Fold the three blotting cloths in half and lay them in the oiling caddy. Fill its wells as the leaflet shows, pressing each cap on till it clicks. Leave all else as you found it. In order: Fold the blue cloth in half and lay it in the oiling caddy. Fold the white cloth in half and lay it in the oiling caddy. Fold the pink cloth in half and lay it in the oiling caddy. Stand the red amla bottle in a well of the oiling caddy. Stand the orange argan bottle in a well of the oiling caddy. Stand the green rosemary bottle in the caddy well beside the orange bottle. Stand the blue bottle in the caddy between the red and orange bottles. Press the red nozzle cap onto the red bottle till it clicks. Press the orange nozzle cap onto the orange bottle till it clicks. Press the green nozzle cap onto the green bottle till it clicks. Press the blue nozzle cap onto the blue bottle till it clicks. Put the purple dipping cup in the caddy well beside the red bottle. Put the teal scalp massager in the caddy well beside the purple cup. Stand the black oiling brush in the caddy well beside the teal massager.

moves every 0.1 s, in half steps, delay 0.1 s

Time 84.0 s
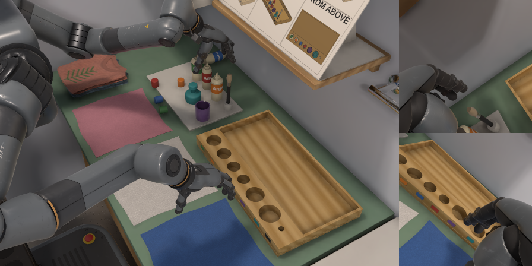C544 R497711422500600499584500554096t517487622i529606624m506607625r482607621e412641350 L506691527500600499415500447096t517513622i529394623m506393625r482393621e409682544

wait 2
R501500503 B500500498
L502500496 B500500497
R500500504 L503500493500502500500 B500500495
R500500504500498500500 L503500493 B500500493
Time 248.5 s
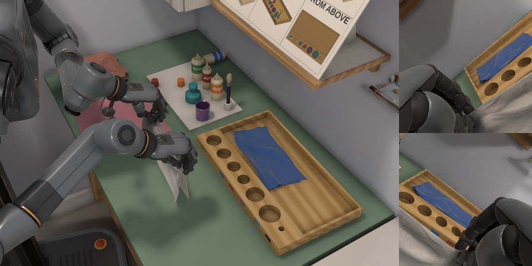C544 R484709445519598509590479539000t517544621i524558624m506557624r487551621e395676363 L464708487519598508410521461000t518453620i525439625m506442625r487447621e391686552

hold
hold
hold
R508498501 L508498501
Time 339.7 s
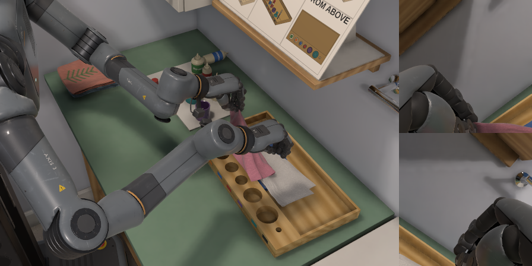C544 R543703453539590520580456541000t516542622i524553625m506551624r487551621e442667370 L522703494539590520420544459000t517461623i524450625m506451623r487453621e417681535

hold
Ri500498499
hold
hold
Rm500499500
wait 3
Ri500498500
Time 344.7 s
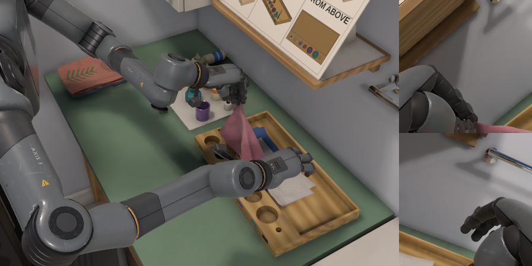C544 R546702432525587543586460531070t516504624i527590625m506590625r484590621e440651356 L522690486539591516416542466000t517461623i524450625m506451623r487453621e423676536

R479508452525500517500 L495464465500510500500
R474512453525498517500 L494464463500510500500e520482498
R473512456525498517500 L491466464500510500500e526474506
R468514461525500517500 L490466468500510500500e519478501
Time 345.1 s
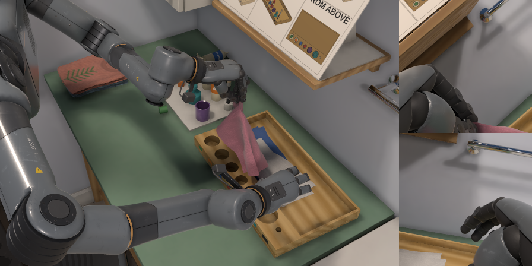C544 R541704423514579560591466524070t516504624i527590625m506590625r484590621e441638352 L520682478541591513414543473000t517461623i524450625m506451623r487453621e426673534

R465516468525500517500 L487468469500510500500e513488495
R465516475525498517500 L483468467500510500500
R463516480525498517500 L483468467500510500500
R461518484527500520500 L482470469499510502500e515482500
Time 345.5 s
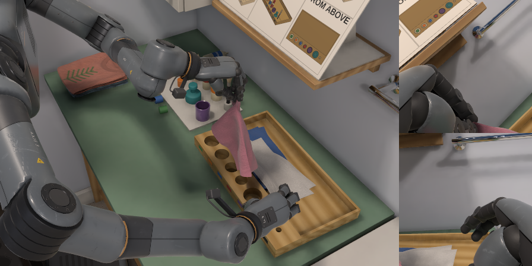C544 R533707416504567575595473519070t516504624i527590625m506590625r484590621e441633351 L517675470541590510412543479000t517461623i524451624m506451623r487453621e430670534

R460522488527500520500 L482472471499512502500e520474510
R460522492527498518500 L478474474500512500500e515482506
R459522494527498518500 L475478477500510500500e504494500
R458520496527500518500 L472482478500510500500e501498498
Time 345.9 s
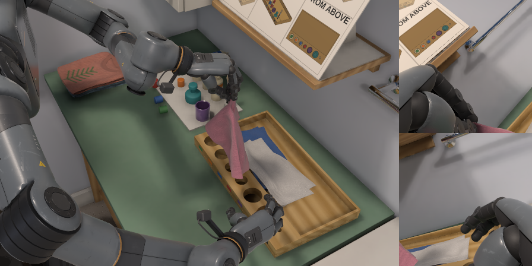C544 R524711413495550587598483515070t516504624i527590625m506590625r484590621e440635350 L513669464542591506410542487000t516461623i524451624m506451623r487453621e433666534

R458522498525500517500 L472486480500508500500
R458524502525498517500 L473488482500508500500
R463520506524498514500 L476490486500508500500
R467516506519500512500 L480494490
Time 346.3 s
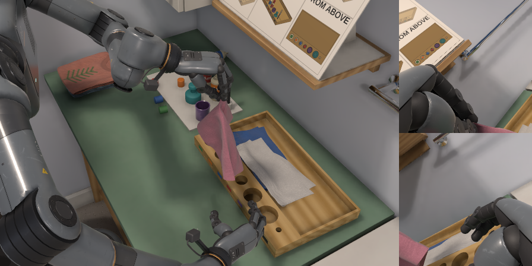C544 R515715413489530595599494513070t516504624i527590625m506590625r484590621e439640351 L507666459542591503410543493000t516461623i524451624m506451623r487453621e433666534

R476512505513500510500 L484498491500504500500
R483508504510500506500 L489498491
R490506502
R497502501
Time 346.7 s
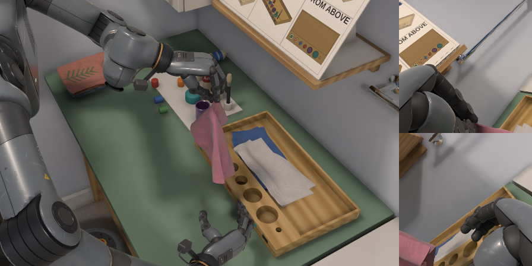C544 R509717415488518598599499513070t516504624i527590625m506590625r484590621e438644352 L503665457542590502410543496000t516461623i524451624m506451623r487453621e432667534

hold
hold
hold
hold
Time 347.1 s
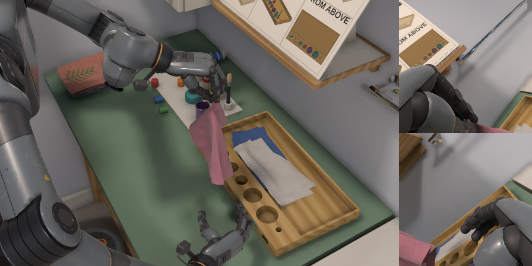C544 R509718415488517598599500513070t516504624i527590625m506590625r484590621e437644352 L503665457542591502410542496000t516461623i524451624m506451623r487453621e432667534

hold
hold
hold
hold
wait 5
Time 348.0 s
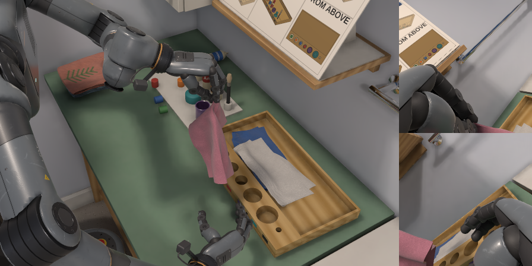C544 R509718415488517598599500513070t516504624i527590625m506590625r484590621e437644352 L503665457542591502410542496000t516461623i524451624m506451623r487453621e432667534

hold
hold
hold
hold
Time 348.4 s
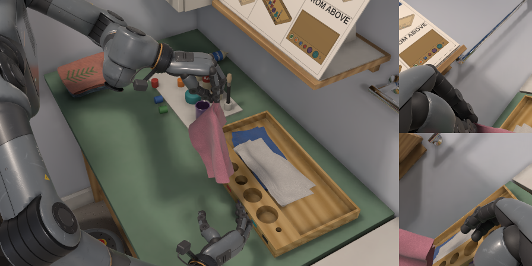C544 R509718415488517598599500513070t516504624i527590625m506590625r484590621e437644352 L503665457542591502410542496000t516461623i524451624m506451623r487453621e432667534

hold
hold
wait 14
R503496503498496499500t501504500i500498500m500496500r500497500
R507490505498494499500t501505500i500497500m500495500r500496500
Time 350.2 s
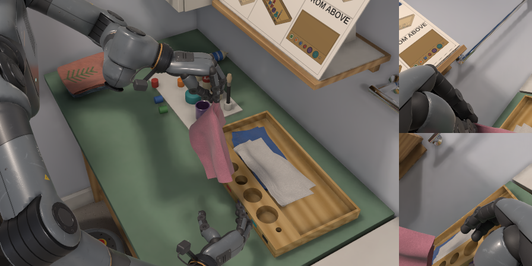C544 R509718415487518598599500513069t516504624i527590625m506590625r484590621e437644352 L503665457542591502410542496000t516461623i524451624m506451623r487453621e432667534

R510486506496492498500m500495500r500496500
R512484507494488498500t500503500i500497500r500497500
R515478511493484497500i500497500
R518474514491482496500
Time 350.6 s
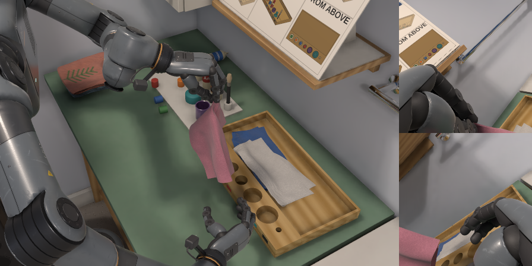C544 R511715416480521596598499521060t517509624i527586625m506585625r484585621e440642352 L503665457542591502410543496000t516461623i524451624m506451623r487453621e432667534

R517476516491482496500t500504500i500500499m500498500
R518478514491482496500t500501500i500500499m500499500
R515478515491482496500t500503500i500499500m500499500
R513478516490482498500t500498500m500501500
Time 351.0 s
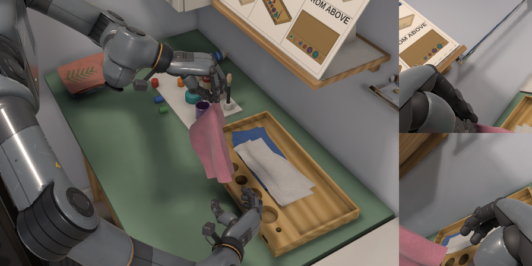C544 R515710419469528591594498533057t517511624i527585624m506583625r484585621e444640354 L503665457542591502410543496000t516461623i524451624m506451623r487453621e432667534

R510480517492482499500
R509482521493484497500t500498500
R505484526493484497500
R499486528493484497500
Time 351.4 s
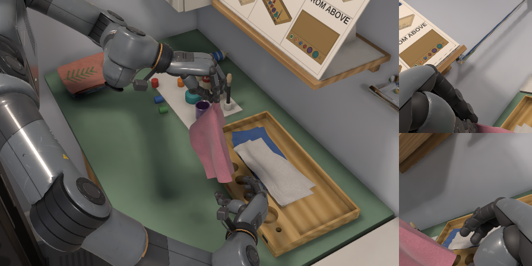C544 R517706423458534584589499545058t517510624i527584625m506584625r484585621e449637357 L503665457542591502410543496000t516461623i524451624m506451623r487453621e432667534

R497486527493486497500
R497490523494488498500
R498492516496492498500
R498496514496494498500
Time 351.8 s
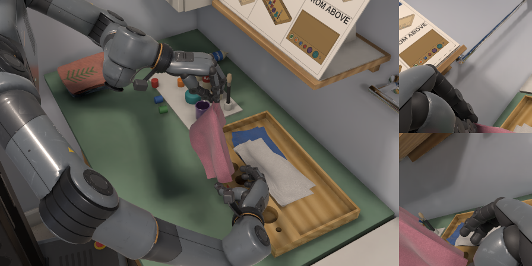C544 R516703429449539577583500555058t517510624i527584625m506584625r484585621e452636359 L503665457542591502410543496000t516461623i524451624m506451623r487453621e432667534

hold
R499498502
hold
hold
hold
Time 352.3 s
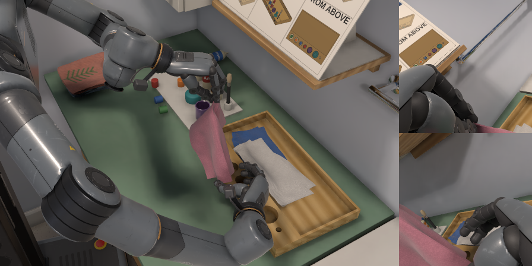C544 R516703430448541575582500557058t517510624i527584625m506584625r484585621e453635359 L503665457542591502410542496000t516461623i524451624m506451623r487453621e432667534

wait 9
R498502504
R495502507
R494504508
R494506510
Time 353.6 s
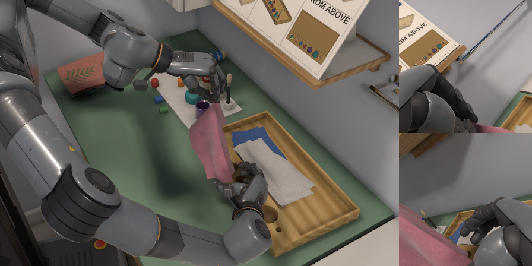C544 R515703431448541575582500557058t517510624i527584625m506584625r484585621e453635359 L503665457542591502410542496000t516461623i524451624m506451623r487453621e432667534

R490506513
R489508517
R489508517
R489508517
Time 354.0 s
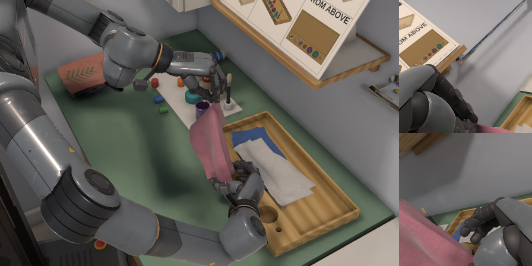C544 R513705434448541575582500557058t517510624i527584625m506584625r484585621e452636359 L503665457542591502410542496000t516461623i524451624m506451623r487453621e432667534

R491508518
R491508518
R489508515
R491506511
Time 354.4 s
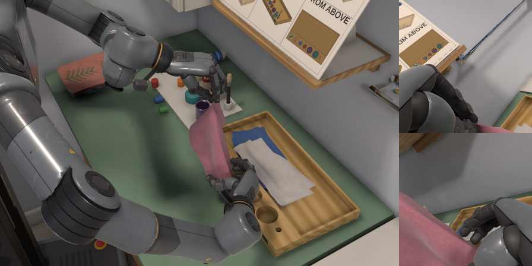C544 R511707437448541575582500557058t517510624i527584625m506584625r484585621e452637360 L503665457542591502410542496000t516461623i524451624m506451623r487453621e432667534

R494504508
R496504505
R497502503
hold
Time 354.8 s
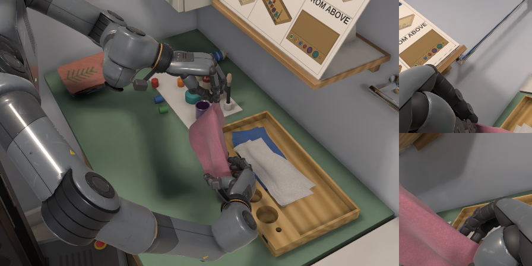C544 R510708439448541575582500557058t517510624i527584625m506584625r484585621e452638360 L503665457542591502410542496000t516461623i524451624m506451623r487453621e432667534

hold
hold
hold
hold
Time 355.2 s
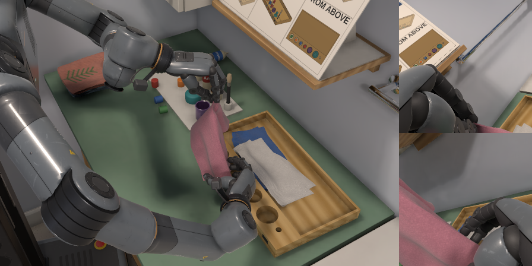C544 R510708439448541575582500557058t517510624i527584625m506584625r484585621e452638360 L503665457542591502410542496000t516461623i524451624m506451623r487453621e432667534

hold
hold
hold
hold
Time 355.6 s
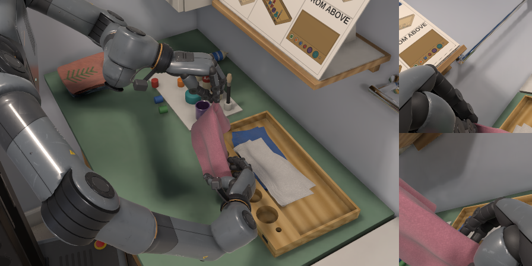C544 R510708439448541575582500557058t517510624i527584625m506584625r484585621e452638360 L503665457542591502410542496000t516461623i524451624m506451623r487453621e432667534

hold
hold
hold
hold
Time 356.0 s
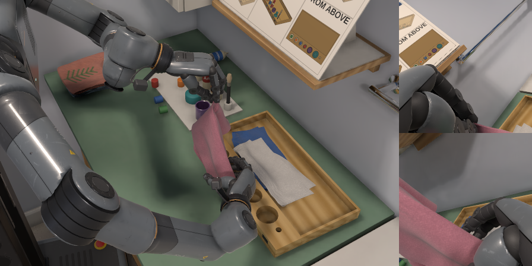C544 R510708439448541575582500557058t517510624i527584625m506584625r484585621e452638360 L503665457542591502410542496000t516461623i524451624m506451623r487453621e432667534

hold
Rt500505500i500496500m500495500r500495500
hold
Ri500496500m500495500r500495500
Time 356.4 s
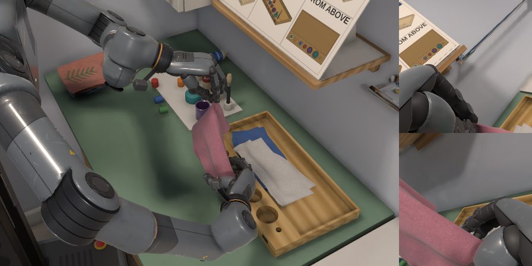C544 R510708439448541575582500557057t517510624i527583625m506584625r484584621e452638360 L503665457542591502410542496000t516461623i524451624m506451623r487453621e432667534

Rt500504500i500495500m500495500r500495500
Rt500504500i500495500m500495500r500495500
Ri499494500m500495500r500495500
Rt500504500i499494500m500495500r501494500
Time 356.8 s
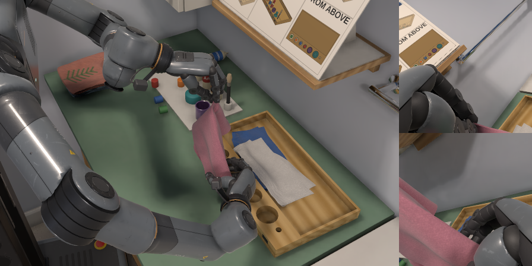C544 R510708439448541575582500557043t517516624i526576625m506576625r485576621e452638360 L503665457542591502410542496000t516461623i524451624m506451623r487453621e432667534

Rt500504500i499494500m500495500r501494500
Rt500504500i499494500m500495500r501494500
Rt500504500i499494500m500495500r501494500
Rt500504500i499494500m500495500r501494500
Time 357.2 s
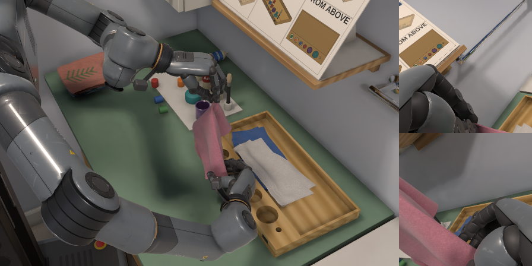C544 R510708439448541575582500557032t517521624i526569625m506570625r485569621e452638360 L503665457542591502410542496000t516461623i524451624m506451623r487453621e432667534

Rt500505500i499494500m500495500r501494500
Rt500505500i499493500m500495500r501494499
Rt500505500i499493500m500495500r501494499
Rt500505500i499493500m500495500r501494500
